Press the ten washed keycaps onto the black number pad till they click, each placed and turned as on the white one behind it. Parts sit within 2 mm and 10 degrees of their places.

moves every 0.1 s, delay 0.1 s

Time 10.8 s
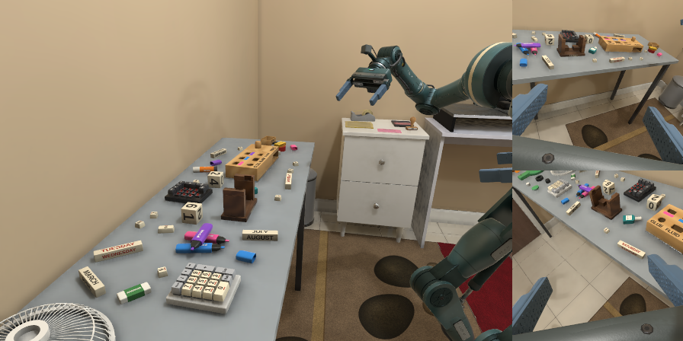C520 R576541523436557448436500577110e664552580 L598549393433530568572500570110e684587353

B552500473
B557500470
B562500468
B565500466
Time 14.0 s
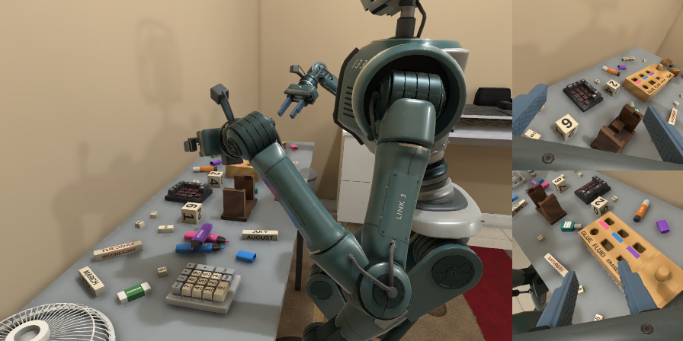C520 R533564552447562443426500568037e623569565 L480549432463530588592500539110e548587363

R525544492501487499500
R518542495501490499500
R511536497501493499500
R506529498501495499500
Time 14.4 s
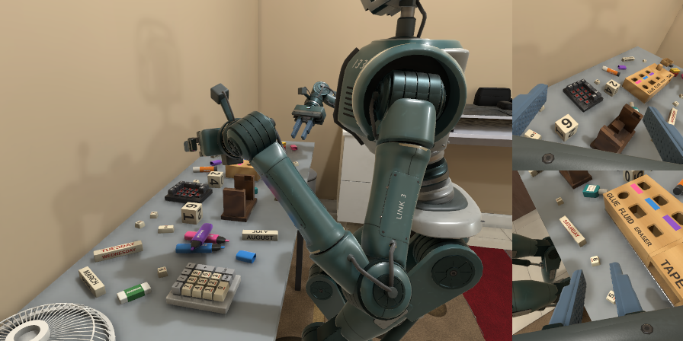C520 R541582550458564435417500555029e629574556 L480549432463531588592500539110e548587363

R503519499
R502511500501499500500
R501506500
hold
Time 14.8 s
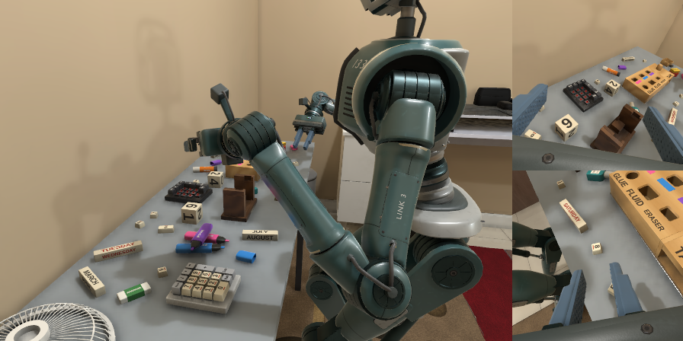C520 R542588549459564435415500553029e630574554 L480549432463531588592500539110e548587363

hold
hold
R495501492
R489504482
R484509472
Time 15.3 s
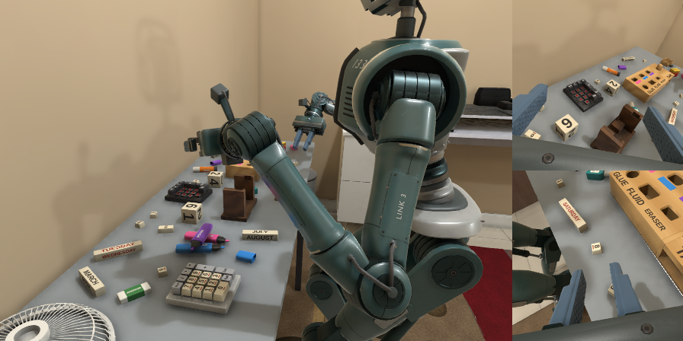C520 R541589547460564435415500553029e629575554 L480549432463531588592500539110e548587363

R481514466
R484516471499501500500
R489517481
R494516490
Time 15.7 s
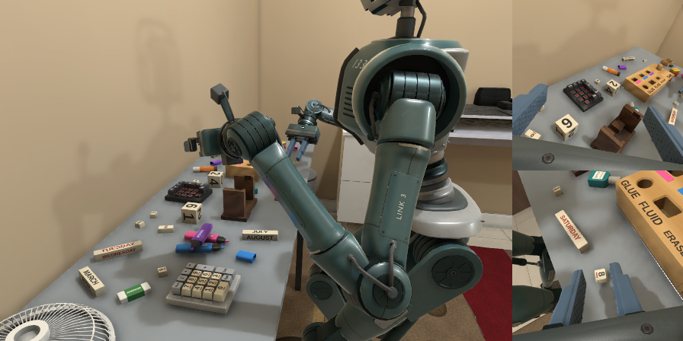C520 R533595534459564435415501553029e626579551 L480549432463531588592500539110e548587363

R497514496
R499511498
R500507500
R500503500
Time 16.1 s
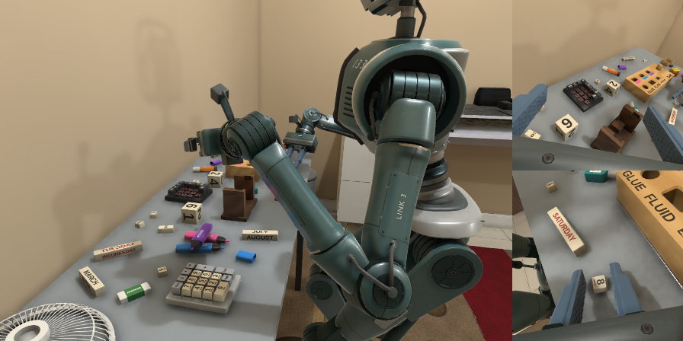C520 R532601532459564435416500554029e626580550 L480549432463531588592500539110e548587363

R500501500
hold
hold
R501499500500500500496
R501499501500500500481
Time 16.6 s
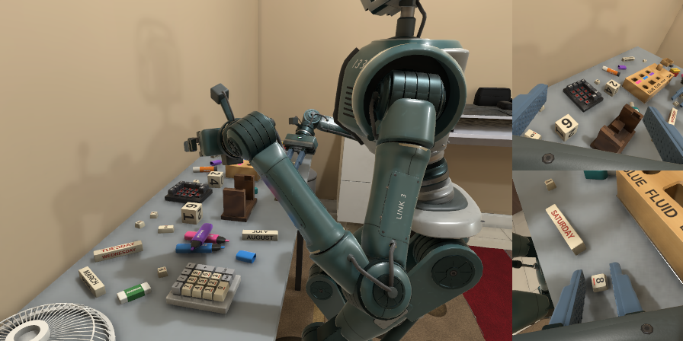C520 R532601532459564435416500554029e626580550 L480549432463531588592500539110e548587363

hold
hold
hold
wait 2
R499490499
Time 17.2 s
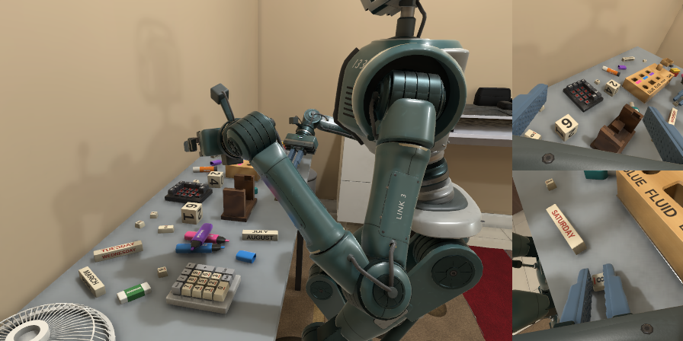C520 R532601532459564435416500554015e626580550 L480549432463531588592500539110e548587363

R498479499
R494470497
R489464494500499500500
R480463491500498500500
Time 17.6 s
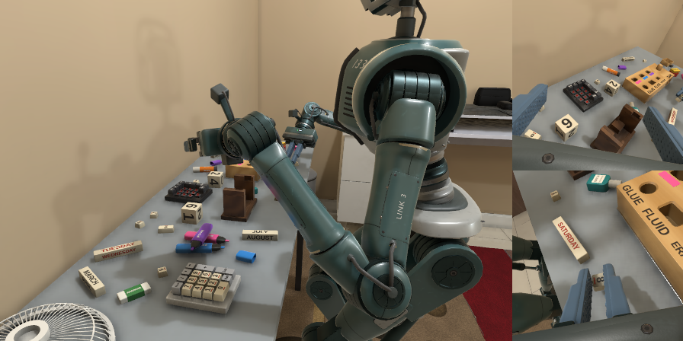C520 R530591531459564435416500554015e622578556 L480549432463530588592500539110e548587363

R471466486500497500500
R464472483500497500500
R461478481500497500500
R458484480500497501500e444497511
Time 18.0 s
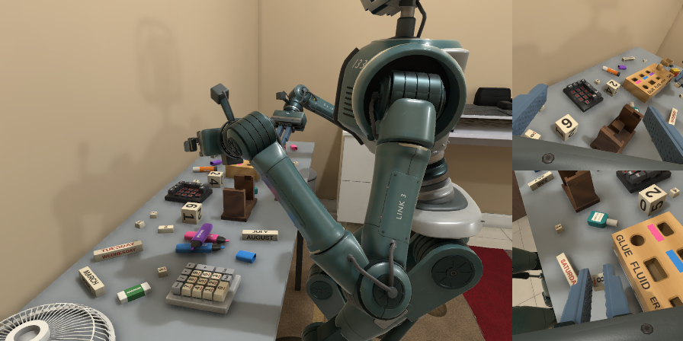C520 R517577525463565434413501550015e601575568 L480549432463531588592500539110e548587363

R456488479499496501500e443501501
R455492478499496500500e443502494
R455496478500497500500e446502489
R455498478500497501500e449501484
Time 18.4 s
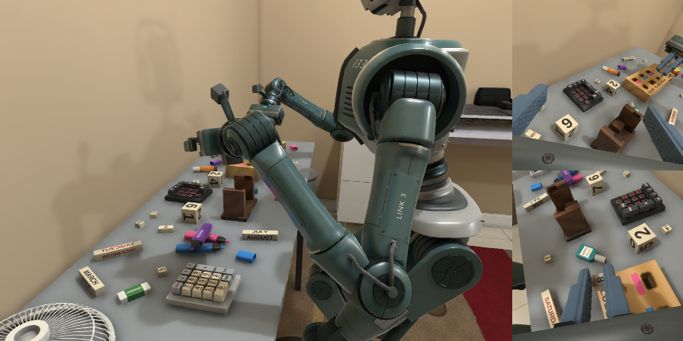C520 R497572516467564431410501544015e576575567 L480549432463531588592500539110e548587363

R455500478500497501500e452500480
R455503477500497501500
R455505477500496500500
R455508477500496500500
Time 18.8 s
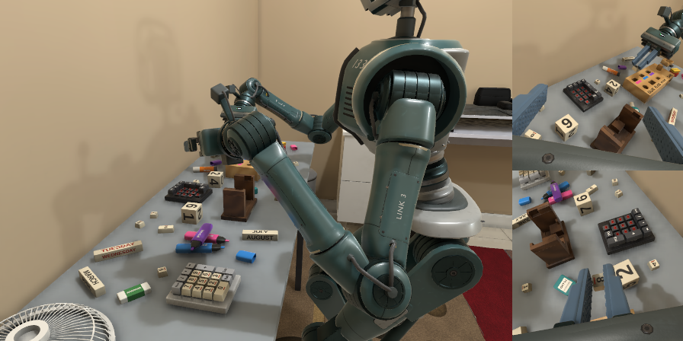C520 R478572507470564430408501540015e555573558 L480549432463531588592500539110e548587363

R456511478500497501500
R460515480500497501500
R465519482500497501500
R473520485500497501500
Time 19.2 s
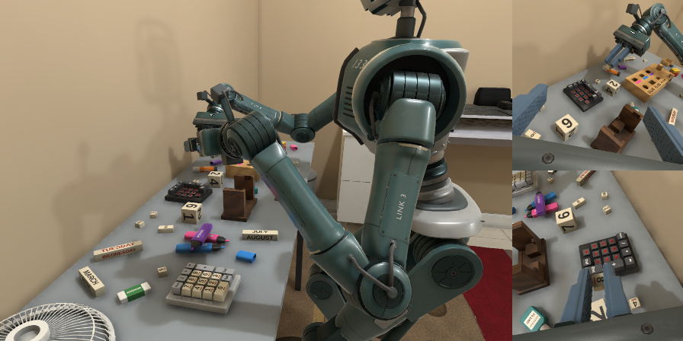C520 R459577498474564428406501535015e541569548 L480549432463531588592500539110e548587362

R482519490
R490515494500499500500
R495510496
R498505498
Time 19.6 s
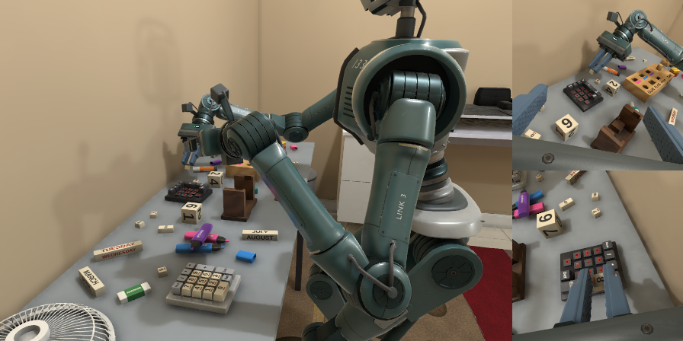C520 R452584495476564427405501532015e537568544 L480549432463531588592500539110e548587363

hold
R500501500
hold
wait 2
R498502489
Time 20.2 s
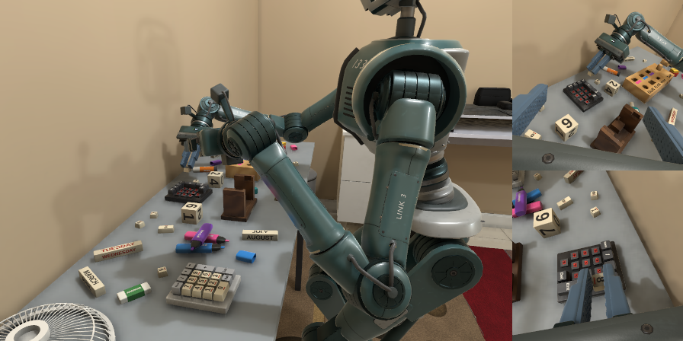C520 R452585494476564427405501532015e537568544 L480549432463531588592500539110e548587363

R495505478
R494509474
R494512476e495504482
R496514483
